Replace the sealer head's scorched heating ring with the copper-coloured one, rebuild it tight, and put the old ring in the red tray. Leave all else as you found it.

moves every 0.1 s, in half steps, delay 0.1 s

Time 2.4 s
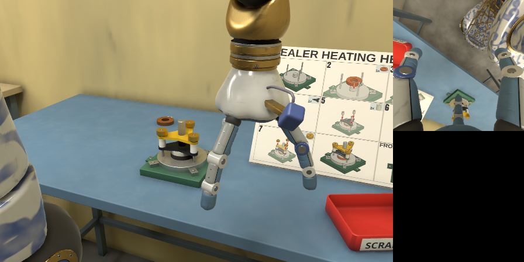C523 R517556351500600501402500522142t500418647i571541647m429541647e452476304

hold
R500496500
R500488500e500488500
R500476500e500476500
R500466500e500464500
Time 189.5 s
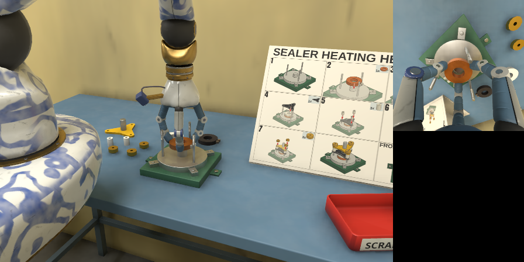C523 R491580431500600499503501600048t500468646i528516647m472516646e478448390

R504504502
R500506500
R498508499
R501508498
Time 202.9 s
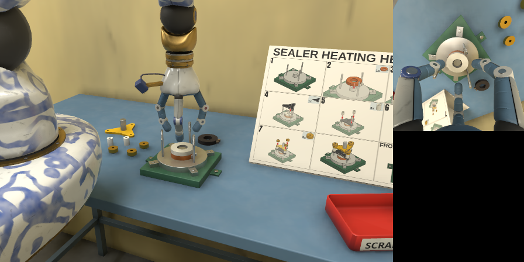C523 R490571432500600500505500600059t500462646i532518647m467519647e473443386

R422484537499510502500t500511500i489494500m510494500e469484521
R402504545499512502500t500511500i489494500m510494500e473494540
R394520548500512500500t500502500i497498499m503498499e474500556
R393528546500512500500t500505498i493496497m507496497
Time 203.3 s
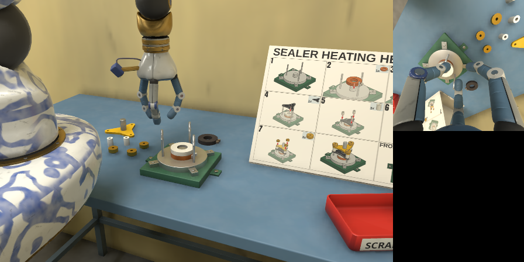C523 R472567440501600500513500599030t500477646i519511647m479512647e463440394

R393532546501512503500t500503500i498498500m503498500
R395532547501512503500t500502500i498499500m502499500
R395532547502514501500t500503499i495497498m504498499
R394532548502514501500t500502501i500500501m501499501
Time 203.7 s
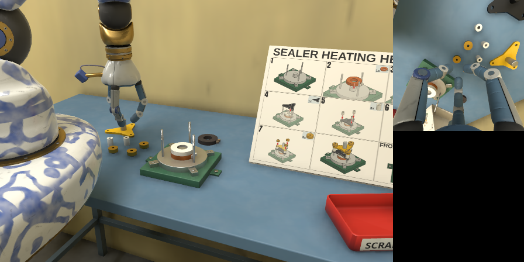C523 R449574450500600500522500598023t500479646i516509646m483510646e455443410

R392532548500514500500t500501500i498499500m502499500
R395530547500512500500t500499501i502501501m499501501
R399530544502512501500t500501500i499499500m502499500
R409528540502510501500t500501501i501501501m500500501e452530553
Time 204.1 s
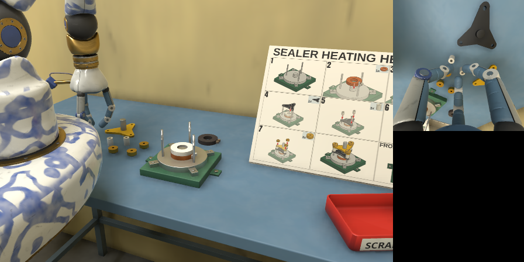C523 R426581460501600499532500595020t500481646i515508646m484509646e442449425

R431520530502508501500
R455512521502506501500
R478506510
hold
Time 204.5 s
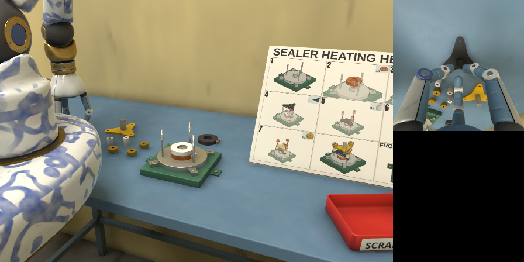C523 R413585466501600500537500593020t500482647i515509647m484509647e436453431

hold
hold
hold
R499516497499500502500
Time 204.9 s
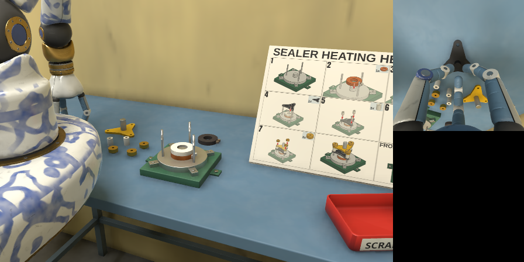C523 R413585466500600500537500593020t500482647i515509647m484509647e436453431

R500532496
R499534497
R498524499
R501514498
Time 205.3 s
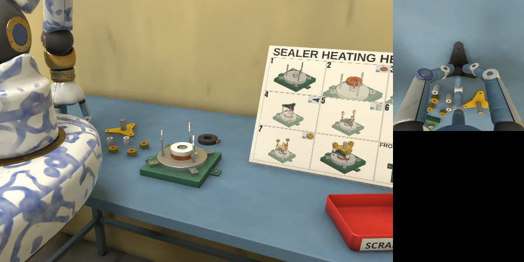C523 R413591465500600500537501593020t500482647i515509647m484509647e435457435

hold
R500500500
Rt500504500i497498500m503498500
Rt500506500i495497500m505497500
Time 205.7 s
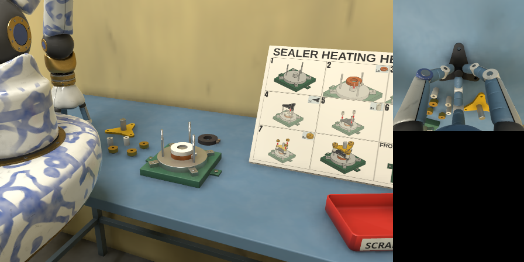C523 R413592465500600500537500593019t500483647i515509647m485509647e434457436

Rt500506500
Rt500501499m501500499
Rt500504498i495497497m506497497
Rt500508496i491495494m510494494
R500498500
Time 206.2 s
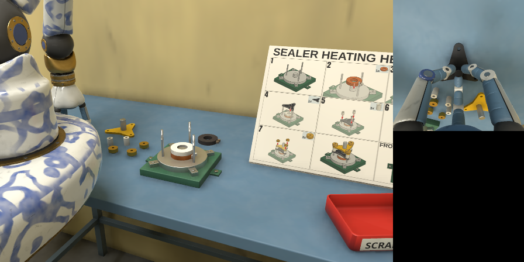C523 R413592465500600500537500593014t500486647i512507647m486508647e434457436

R500492500
R500482500t500507497i492495496
R500468500
R500460500
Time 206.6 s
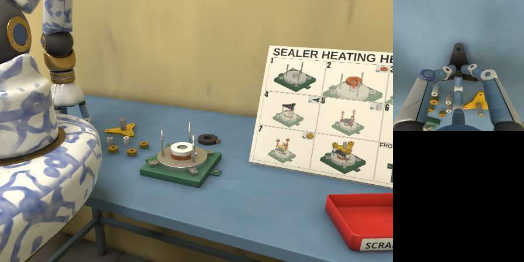C523 R413590466500600500537500593013t500486647i512507647m487508647e435456435

R501464498
R500470500
R502482501t500508496i490495495m510493495
Rt500509495i489494494m511493494
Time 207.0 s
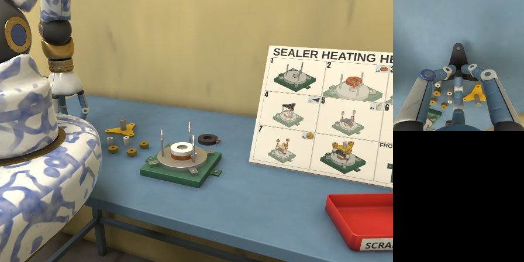C523 R413583465500600500537500593013t500486647i512507647m487508647e437451429

Rm512492493
Ri489494494
R503498499
R517492492
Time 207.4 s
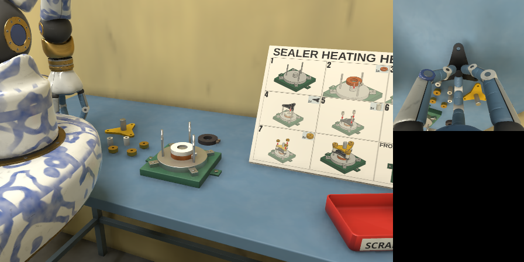C523 R413583465500600500537500593013t500486646i512507647m487508647e437451429

R534486483500502500500
R561478473
R584470461
R595466456
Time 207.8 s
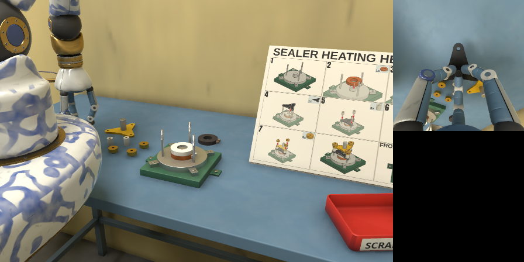C523 R423579461500600500538500593013t500486646i512507647m487508647e441448425

R600464454e553472432
R600464454498502499500e548474428
R603464453e540476426
R603464453e531478426
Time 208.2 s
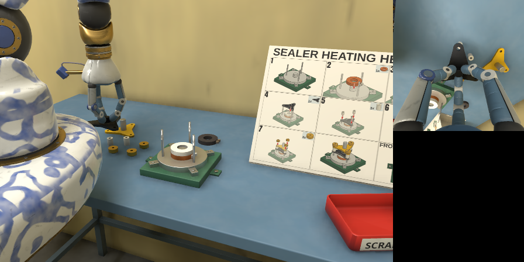C523 R447571450500600500539500592013t500486646i512507647m487508647e454440406

R602466454
R603470453
R603474453501502498500
R603480453
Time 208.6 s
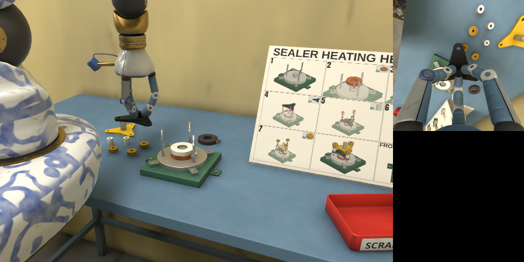C523 R469565440500600500539500592013t500486646i512507647m487508647e459437392

R603488453498502499500
R589496459
R569502470
R541510482
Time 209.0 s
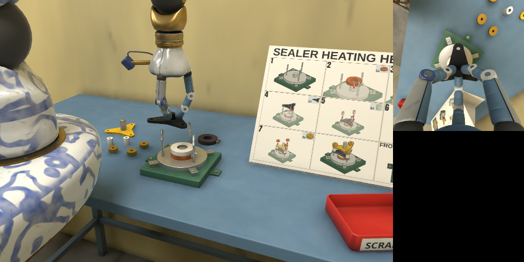C523 R488563432499600500540500592013t500486646i512507647m487508647e465438385

R519516491e521512498
R505512498
hold
hold
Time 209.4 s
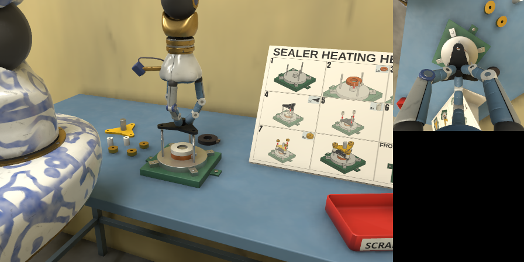C523 R491566431500600500540500592013t500486646i512507647m487508647e468440385

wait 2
R501500503
R502502505
R500504504
R499504502
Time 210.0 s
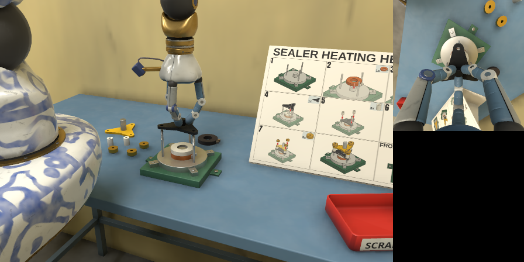C523 R491566431500600499540500592013t500486646i512507647m487508647e468440386

R500506500503498499500
R500508500
R500508500500500500500
R500506500
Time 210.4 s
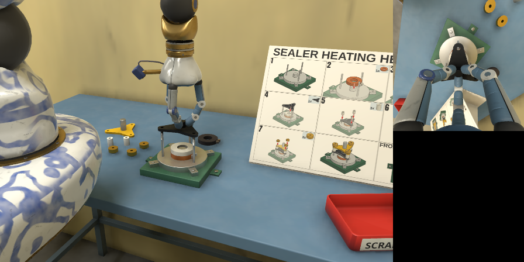C523 R491568431500600500539499592013t500486646i512507646m487507647e469441387

R500504500
hold
hold
Rt500509496i488495494m511492494
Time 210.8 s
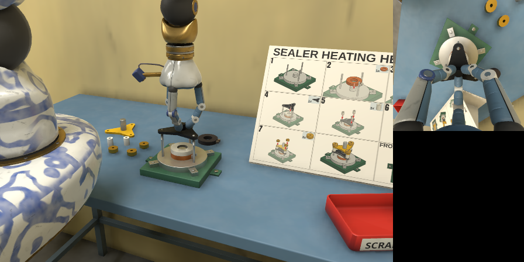C523 R491569431500600500539500592013t500486646i512507646m487507647e470441387

R500500500
R500512500
R500528500
R500538500
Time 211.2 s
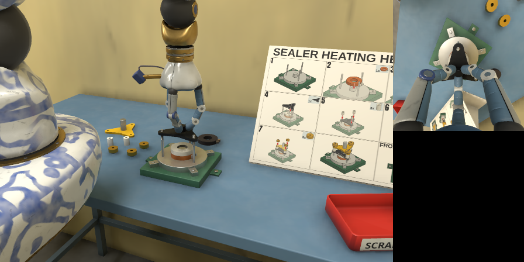C523 R491572431500600500539500592013t500486647i512507646m487507647e471443389

R500540500
R500532500
R500522500t500507497i491496495m509494495
R500510500t500502499i497499499m503498499
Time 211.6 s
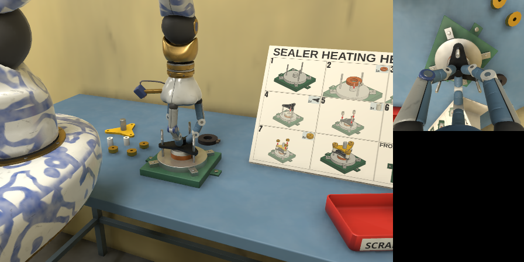C523 R491579431500600500539500592012t500486647i512507646m487507647e475447393

Rt500499500i500501500m499500500
Rt500499500i501501500m499501500
Rt500498500i502501500m498501500
Rt500498500i502501500m497502500
Rt500497500i502501500
Ri502502500
Rt500497500i502502500m497502501
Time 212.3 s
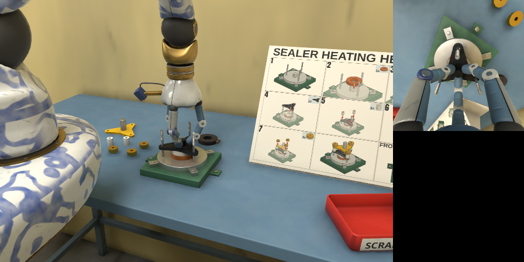C523 R491580432500600500539500592019t500483646i515509646m484509646e475447393

Ri502502500
hold
Ri501500500
Rt500501500i499499500m501500500
Rt500504499i494496498m506497498
Rt500508497i490494495m510495495
Ri491494495m510494495
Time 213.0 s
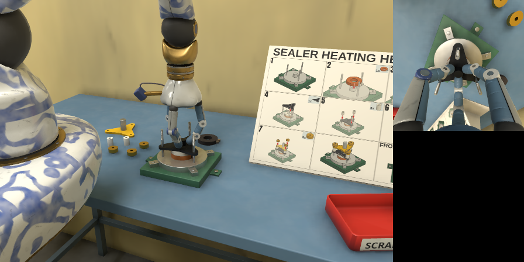C523 R491580431500600500539500592015t500484645i513507645m487507645e475447393

Rt500503499i496498498m505497498
Rt500501500i498499500m503499499
Rt500499500i499500500m501500499
Ri499500500m501500500
Rt500499500i500501500m501500500
Ri501501500m500500501
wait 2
R500480500
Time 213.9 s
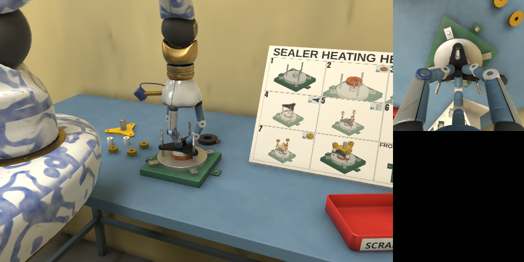C523 R491580431500600500539500592017t500483645i514508645m486508646e475447393

R497458501
R490444507500492500500
R479444517500484500500t500498501i502501501m499501500
R460464535500468500500t500501500i498498499m503498498
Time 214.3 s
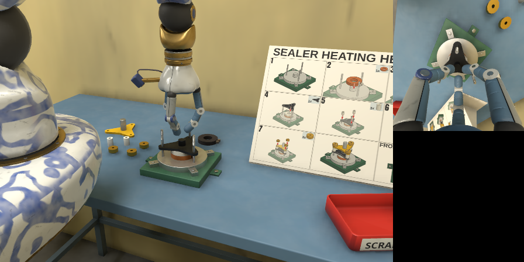C523 R489569433501600500534499594017t500483646i514509646m486508646e469441388

R436492552499452502500t500500501i501500501m499501500
R422520565499440502500t500502499i498498499m503498499e510518544
R415540571500434500500t500499501i501501501m498501501e518532561
R412550572500432500500m498501501e516540576
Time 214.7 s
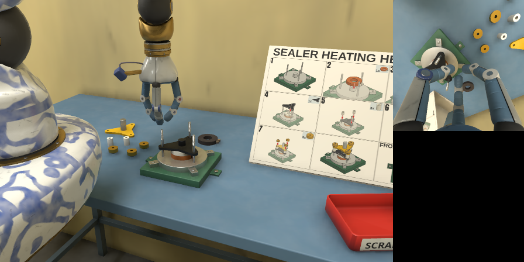C523 R473572446501600500494500600015t500484646i514508646m487507646e469444397

R415550571502432501500t500499501e508542583
R420548565502438501500
R430542558502446501500
R448530542500460500500
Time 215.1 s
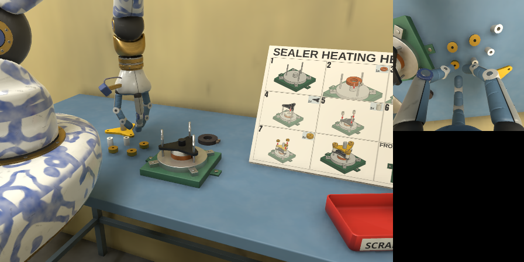C523 R456582460501600500450500586018t500482647i515509646m485509646e469453414

R466520526500474500500
R483510512502488501500
R496502505502496501500
hold
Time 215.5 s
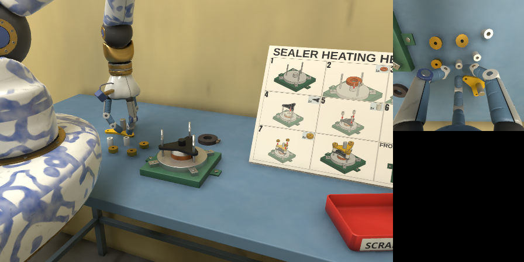C523 R451585463501600500439500580018t500483647i515509646m485509647e469456419

hold
hold
R498518499
R496534498
R498536499
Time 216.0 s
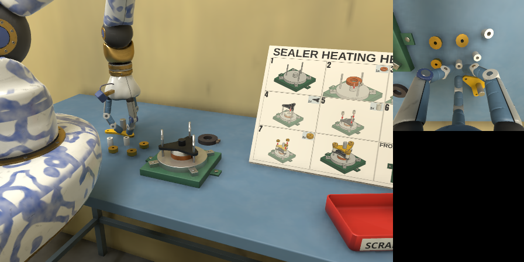C523 R451588463500600500439500580018t500483647i515509646m485509647e468458422

R500528500
R500516500500500500500
R500504500
hold
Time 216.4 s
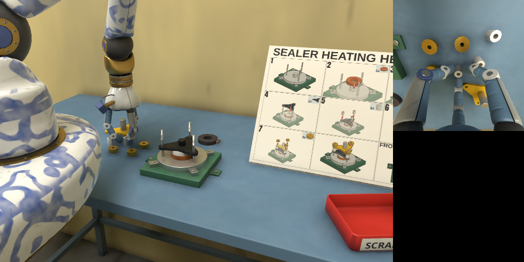C523 R451593463500600500439500580018t500483647i515509646m485509647e468461424

Rt500503500i498499500m502499500
Rt500505500i496498500m504498500
Rt500505500
Rt500505500i496497500m504497500
Rt500502499i498498499m503498499
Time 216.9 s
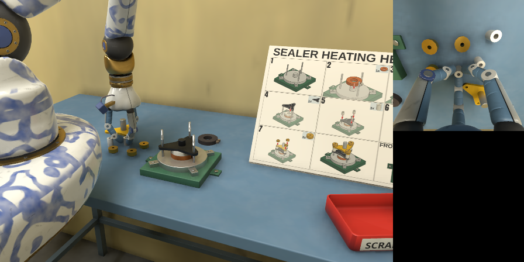C523 R451593463500600500439500580013t500486647i512508647m487507647e468461424

Rt500505497i494496496m507496496
Rt500509495i490494493m511494493
Ri489494493
Ri490494494
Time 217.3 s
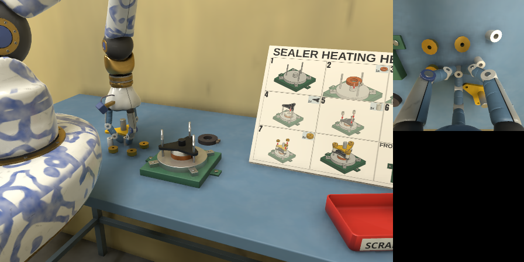C523 R451593463500600500439500580010t500487647i512507646m489507646e468461424

R500492500
R500482500i490494495
R500470500
R500462500
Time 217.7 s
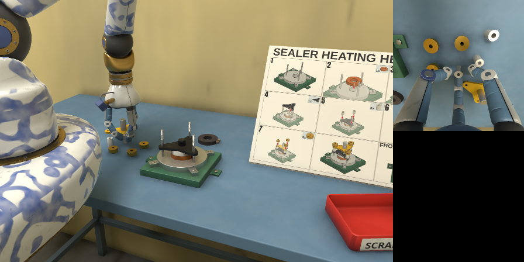C523 R451590463500600500439500580010t500487647i512507646m489507646e468460423

R500464500
R500472500
R500486500
hold
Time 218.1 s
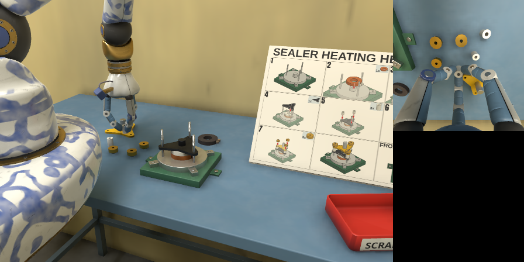C523 R451583463500600500439500580010t500487647i512507646m489507646e468455418

R500500500
hold
R503498499
R517492492
R534482483e520492465
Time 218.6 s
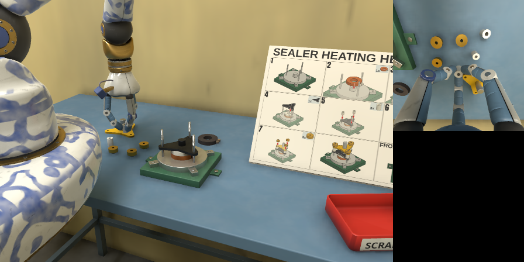C523 R452583463500600500440500580010t500487647i512507646m489507646e469455417

R560468470
R583458459
R596452454
R599452453
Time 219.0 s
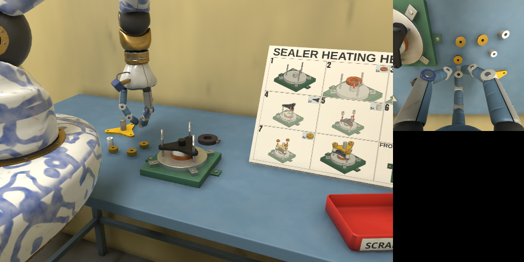C523 R468574455500600500439500580010t500487647i512507646m489507646e474450402

R601450452
R599452453
R587464458e518498438
R569482465t500509495m508494495e520506456
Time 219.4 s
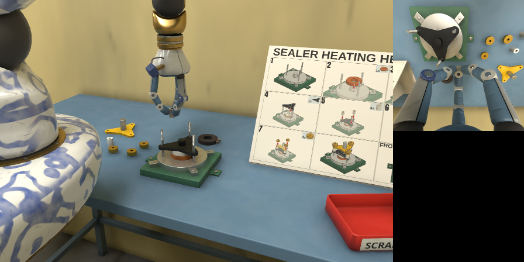C523 R489565445500600500439500580010t500487647i512507646m489507646e478447386

R545502479e517508481
R520516489e513510500
R506514496e506508505
Re500502504
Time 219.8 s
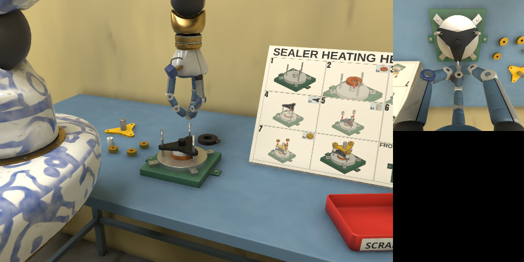C523 R495567442500600500439500580010t500487646i512507646m488507646e481449384

hold
hold
hold
R502500501
R504502500
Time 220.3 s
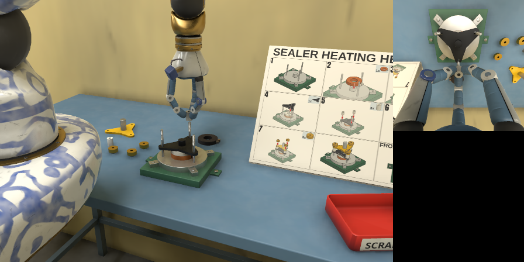C523 R495566442500600500439500580010t500487646i512507646m488507646e481449384

hold
R500504500
R500506500
R500508500
